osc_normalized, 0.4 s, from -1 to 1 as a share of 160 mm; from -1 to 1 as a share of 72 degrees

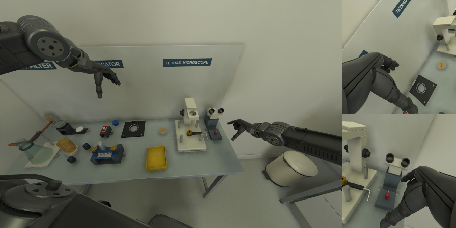R 594 -153 159, 2 45 -89, 97 20 12, 61, tips 13 -11 103, 13 89 104, 5 36 63, -8 34 56, -18 33 50. L 421 374 408, 0 0 -100, -100 0 0, 81, tips 13 10 103, 18 -89 104, 3 -89 105, -11 -90 102, -24 -88 86. Base. Camera 132 27 637, 69 23 -68, 32 -95 0

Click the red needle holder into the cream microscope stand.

[-0.016, -0.012, -0.026, 0.022, 0.037, -0.038, -0.50, 0.000, 0.000, 0.000, 0.000, 0.000, 0.000, 0.000, 0.000, 0.000, 0.000, 0.000, 0.000, 0.000, 0.000, 0.000, -0.001, -0.002, 0.001, 0.000, 0.000, 0.000, -1.00, 0.000, 0.000, 0.000, 0.000, 0.000, 0.000, 0.000, 0.000, 0.000, 0.000, 0.000, 0.000, 0.000, 0.000, 0.000, 0.000, 0.000, 0.000]
